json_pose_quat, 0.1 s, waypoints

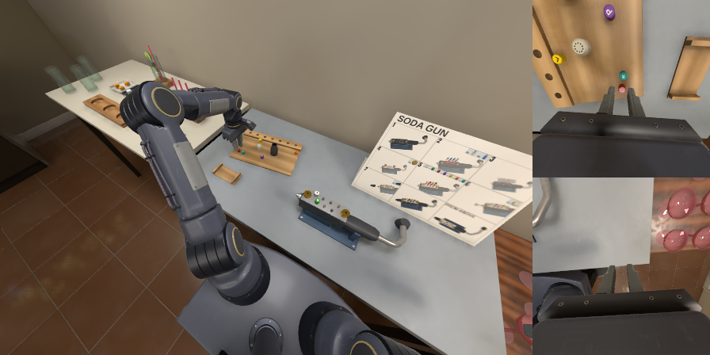R 267 -420 182, 0 0 -100, -1 -100 0, 20. L 462 466 41, 0 0 -100, -100 3 0, 22. Base. Head 33 54. Camera 33 39 620, 49 31 -81, 54 -84 0
{"right": {"position": [0.267, -0.420, 0.182], "rotation": [0.001, 1.000, -0.003, 0.001], "gripper": 0.020}, "left": {"position": [0.462, 0.466, 0.041], "rotation": [0.002, 0.698, -0.716, 0.001], "gripper": 0.022}, "base": [0.000, 0.000, 0.000], "head": [0.567, 0.948]}

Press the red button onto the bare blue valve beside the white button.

{"right": {"position": [0.267, -0.419, 0.183], "rotation": [0.001, 1.000, -0.001, 0.000]}, "left": {"position": [0.461, 0.466, 0.028]}, "head": [0.562, 0.947]}
